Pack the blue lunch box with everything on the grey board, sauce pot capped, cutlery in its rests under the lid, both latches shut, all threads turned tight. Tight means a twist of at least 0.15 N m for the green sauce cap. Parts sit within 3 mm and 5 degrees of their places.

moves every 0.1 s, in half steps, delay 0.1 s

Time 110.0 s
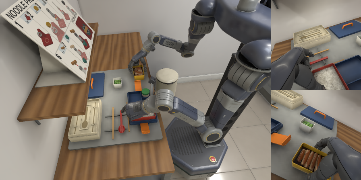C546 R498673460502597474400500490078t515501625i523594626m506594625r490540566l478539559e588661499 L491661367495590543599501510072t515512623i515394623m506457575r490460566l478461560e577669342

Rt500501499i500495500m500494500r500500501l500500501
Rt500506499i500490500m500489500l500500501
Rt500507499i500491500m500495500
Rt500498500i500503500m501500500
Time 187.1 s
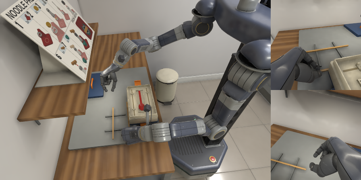C546 R460649393500590456400500500007t516531624i515563626m507543574r490540566l479539560e524635478 L484679350488582556598501520000t517463625i517449625m506456573r490460565l479461559e584671346

L503500484i501507498m500500497r500500497
L503500466i501507498m500500497r500500497l501499498
L504500450m500500497l501499498
L505500444t500492498i501506498m500500497r500500497l500499498
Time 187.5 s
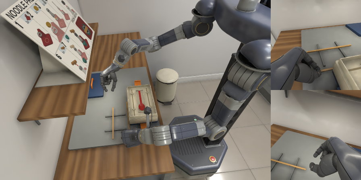C546 R460649393500590456400500500007t516531624i515563626m507543574r490540566l479539560e524635478 L484680345488582556598501520000t516461624i517450625m506456569r490460561l479460556e583670345

L505498442m500500497r500499498l500500498
L507498444t500491498i501507498m500500497r500499498l500499498
L507498446r500499498
L505498446l500499499
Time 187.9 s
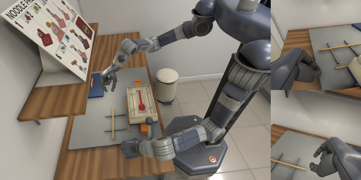C546 R460649393500590456400500500007t516531624i515563626m507543574r490540566l479539560e524635478 L485679333488582556598501520000t516461625i517450625m506456566r490459559l479459553e580669342

L503498456m500499499r500499499
L503498466t500495498i501504498
L503498482i501504499m500500501r500499501l500501501
Lm500501502r500500502
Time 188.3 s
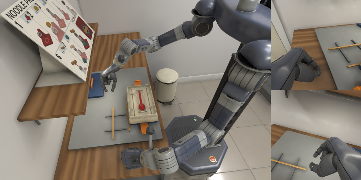C546 R460649393500590456400500500007t516531624i515563626m507543574r490540566l479539560e524635478 L486679324488582556598501520000t516460625i517449625m506455565r490458558l478459552e578668338

Lt500496498l501501502
Lm500500502
hold
Lm500500501
R504508488 L502494502498498500500i501503499
